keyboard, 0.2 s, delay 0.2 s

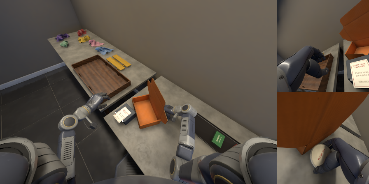R 198 710 317, -11 99 -10, -63 0 78, 94, tips 16 -4 125, 21 105 124, 4 106 125, -13 101 121, -28 100 104. L -211 522 330, 25 83 51, -37 56 -74, 30, tips 15 -24 125, 21 -69 126, 3 -69 125, -12 -71 121, -28 -72 109. Base. Head 0 52. Camera 1526, 0 78 62, 100 0 0

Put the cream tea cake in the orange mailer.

R> d3 r7 x15 L> d10 f3 s4 k1 e3 j1 z2 thumb 0 1 0 index 0 -1 0 middle 1 -1 0
